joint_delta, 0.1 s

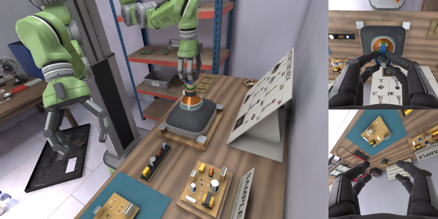R joints 36 -5 42 96 43 -124 -47, 486 -492 289, 43 -31 -85, 59 81 0, 60, tips 18 -38 147, 18 38 147, -18 38 147, -18 -38 147. L joints -28 19 61 26 50 -134 -13, 549 -50 247, -1 1 -100, 2 100 1, 13, tips 19 13 146, 18 -16 147, -18 -16 146, -18 16 147. Torso joints 780. Base. Camera 813 -612 557, -48 65 -59, 85 51 -13

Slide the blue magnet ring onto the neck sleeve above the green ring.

R500500500500500500500499t500500500i500500500m500500500r500500500 L500495491508491512492487t499496498i500508497m500506498r500492497 B500500500
